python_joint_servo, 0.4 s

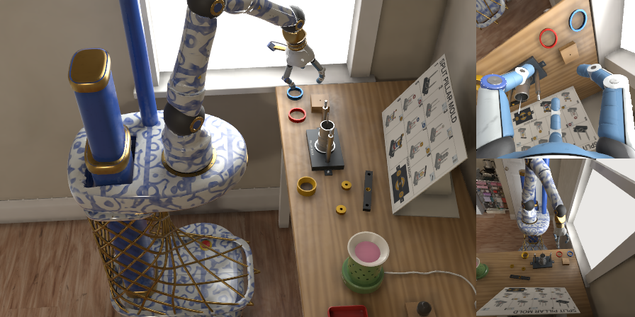R joints -41 12 -7 119 1 35 2, 419 248 203, 21 13 -97, 82 51 25, 76, tips 0 -46 147, 40 23 146, -40 23 147. Torso joints 524. Base. Camera 179 -1242 1537, 1 66 -75, 100 -4 -2
arm.servo_j([-0.719, 0.202, -0.120, 2.070, 0.022, 0.616, 0.036])
arm.gripper.move(0.076)
arm.move_thumb(0.000, -0.046, 0.147)
arm.move_index(0.040, 0.023, 0.146)
arm.move_middle(-0.040, 0.023, 0.147)
torso.move(0.524)
base.move(0.000, 0.000, 0.000)

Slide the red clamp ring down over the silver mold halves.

arm.servo_j([-0.716, 0.382, -0.060, 2.129, 0.049, 0.384, -0.041])
arm.gripper.move(0.077)
arm.move_thumb(0.000, -0.047, 0.147)
arm.move_index(0.040, 0.023, 0.147)
